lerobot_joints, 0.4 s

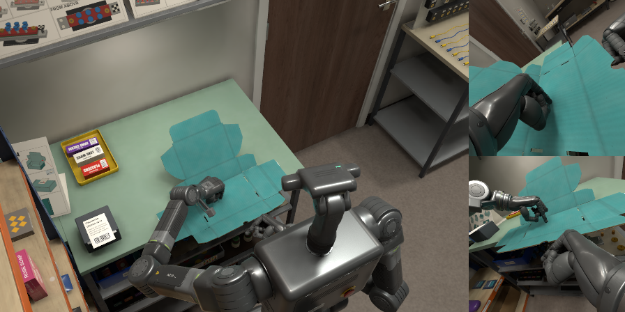R joints -25 8 -19 119 35 -27 30, 313 -3 855, 20 85 -48, 98 -19 8, 0, tips 21 44 80, 17 47 124, 6 44 74, -10 40 66, -22 39 60. L joints 48 32 -63 87 83 -43 -37, 484 28 875, 9 -24 -97, -32 91 -26, 0, tips 21 -44 80, 17 -51 126, 6 -43 74, -10 -40 66, -22 -39 60. Torso joints 358. Base. Camera -396 459 2360, 54 -30 -78, -47 -88 2
{"right_j1.pos": -25.1, "right_j2.pos": 8.4, "right_j3.pos": -19.1, "right_j4.pos": 118.6, "right_j5.pos": 34.9, "right_j6.pos": -26.9, "right_j7.pos": 29.7, "right_grip.pos": 0, "right_thumb_x.pos": 21.5, "right_thumb_y.pos": 44.2, "right_thumb_z.pos": 80.3, "right_index_x.pos": 17.4, "right_index_y.pos": 46.8, "right_index_z.pos": 124.2, "right_middle_x.pos": 6.2, "right_middle_y.pos": 43.6, "right_middle_z.pos": 73.9, "right_ring_x.pos": -10.1, "right_ring_y.pos": 40.3, "right_ring_z.pos": 66.4, "right_little_x.pos": -21.8, "right_little_y.pos": 39.2, "right_little_z.pos": 60.1, "left_j1.pos": 48.0, "left_j2.pos": 32.2, "left_j3.pos": -63.2, "left_j4.pos": 86.8, "left_j5.pos": 83.4, "left_j6.pos": -43.1, "left_j7.pos": -37.1, "left_grip.pos": 0, "left_thumb_x.pos": 21.0, "left_thumb_y.pos": -43.9, "left_thumb_z.pos": 80.3, "left_index_x.pos": 16.6, "left_index_y.pos": -51.3, "left_index_z.pos": 125.6, "left_middle_x.pos": 6.3, "left_middle_y.pos": -43.1, "left_middle_z.pos": 74.2, "left_ring_x.pos": -10.0, "left_ring_y.pos": -39.8, "left_ring_z.pos": 65.8, "left_little_x.pos": -22.0, "left_little_y.pos": -38.5, "left_little_z.pos": 59.8, "t1.pos": 357.7, "forward.pos": 0.0, "left.pos": 0.0, "turn_left.pos": 0.0}

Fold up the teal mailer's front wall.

{"right_j1.pos": -13.6, "right_j2.pos": 17.6, "right_j3.pos": -21.3, "right_j4.pos": 125.4, "right_j5.pos": 30.7, "right_j6.pos": -39.1, "right_j7.pos": 30.8, "right_grip.pos": 0, "right_thumb_x.pos": 21.4, "right_thumb_y.pos": 44.3, "right_thumb_z.pos": 80.3, "right_index_x.pos": 17.2, "right_index_y.pos": 47.7, "right_index_z.pos": 124.8, "right_middle_x.pos": 6.3, "right_middle_y.pos": 43.5, "right_middle_z.pos": 74.8, "right_ring_x.pos": -9.8, "right_ring_y.pos": 40.2, "right_ring_z.pos": 66.8, "right_little_x.pos": -21.7, "right_little_y.pos": 39.3, "right_little_z.pos": 60.0, "left_j1.pos": 47.3, "left_j2.pos": 31.7, "left_j3.pos": -63.9, "left_j4.pos": 85.7, "left_j5.pos": 82.8, "left_j6.pos": -42.8, "left_j7.pos": -37.7, "left_grip.pos": 0, "left_thumb_x.pos": 21.7, "left_thumb_y.pos": -43.8, "left_thumb_z.pos": 80.0, "left_index_x.pos": 15.4, "left_index_y.pos": -57.4, "left_index_z.pos": 126.9, "left_middle_x.pos": 6.1, "left_middle_y.pos": -42.9, "left_middle_z.pos": 74.8, "left_ring_x.pos": -10.0, "left_ring_y.pos": -39.8, "left_ring_z.pos": 65.7, "left_little_x.pos": -22.0, "left_little_y.pos": -38.6, "left_little_z.pos": 59.7, "t1.pos": 358.2, "forward.pos": 0.0, "left.pos": 0.0, "turn_left.pos": 0.0}
